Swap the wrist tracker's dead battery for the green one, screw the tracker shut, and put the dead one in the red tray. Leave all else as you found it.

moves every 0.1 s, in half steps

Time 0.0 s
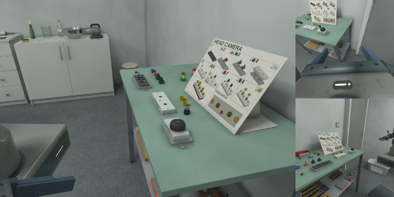C525 R482560294571542556562498422110e421464310

hold
B500500502
B500500506
B500500512
B500500520
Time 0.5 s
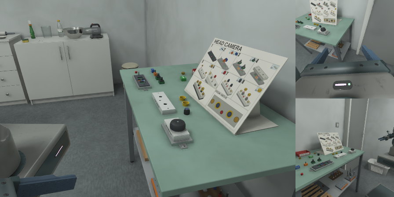C525 R483560295571542557563498423110e422464311

B500500527
B500500533
R502500501 B500500538
B500500543
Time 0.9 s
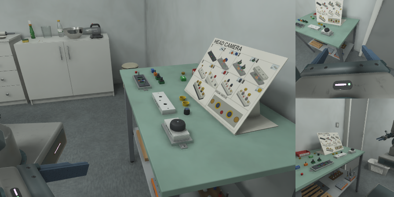C525 R487560304566542563570498428110e424464314

B500500549
R499500502 B500500555
B500500560
B500500564
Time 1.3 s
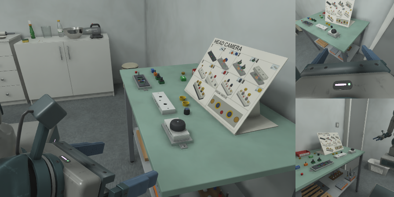C525 R492560320555542572580498440110e429464320

B500500568
B500500573
B500500577
R502500501 B500500581
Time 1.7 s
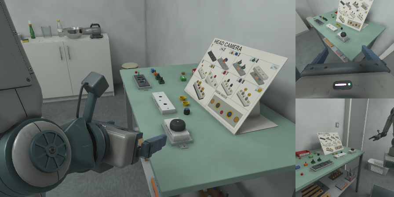C525 R495560341540542582590498457110e433464329

B500500584
B500500587
B500500589
B500500590
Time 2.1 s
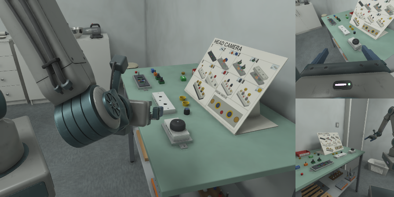C525 R494560364522542588597498477110e435464340

B500500591
B500500592
B500500593
B500500593
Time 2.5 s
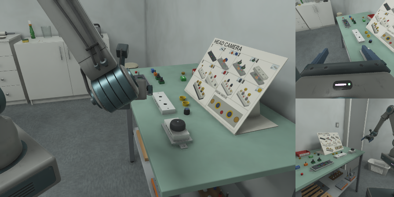C525 R484560394496542591600498506110e435464353

B500500592
B500500591
B500500589
B500500587
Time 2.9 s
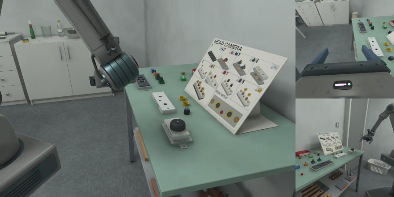C525 R470560414476542587596498528110e431464365

B500500585
B500500582
B500500579
B500500574
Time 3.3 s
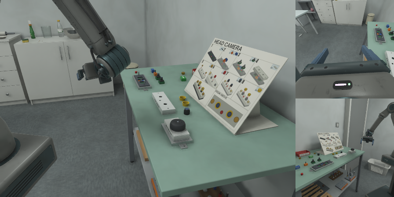C525 R449560434454542578585498552110e426464375

B500500570
B500500566
B500500562
B500500556
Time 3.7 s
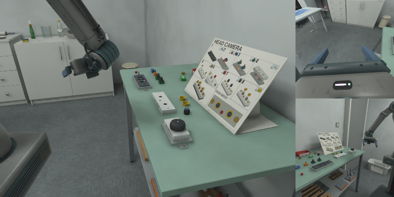C525 R431560444440542568574498567110e419464382

B500500550
R501500498 B500500545
B500500540
B500500534
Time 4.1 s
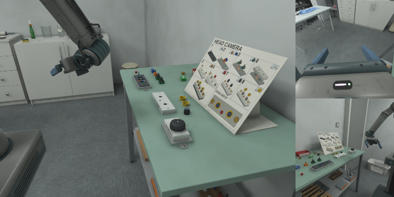C525 R419560448432542560565498576110e414464386

B500500527
B500500521
B500500514
R503500500 B500500508
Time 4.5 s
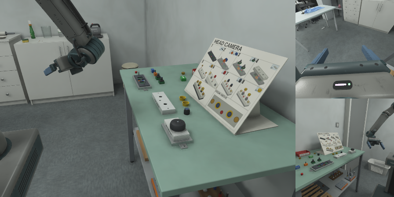C525 R411560451428542555559498580110e412464387

B502500502
B509500500
B519500500
R497500503 B531500500
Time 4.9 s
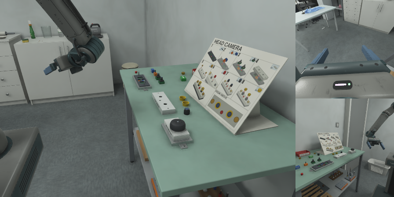C525 R410560454427542554559498581110e411464391

B541500500
R499500502 B550500500
B558500500
B564500500
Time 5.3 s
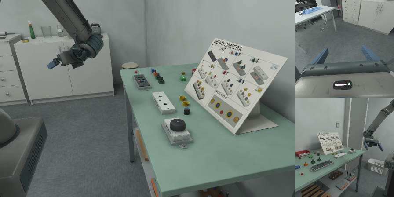C525 R407559469427542554559498581110e406464409

B568500500
B571500500
B572500501
B572500501
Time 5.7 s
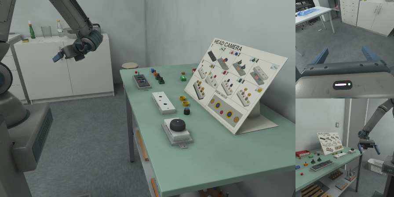C525 R400559497427542554559498581110e400464437

B569500501
B564500500
B557500500
B550500500
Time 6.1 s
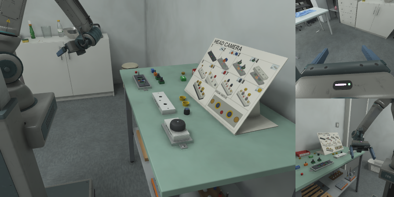C525 R393560527427542554559498581110e394464463

B541500501
B531500501
B520500500
B509500500
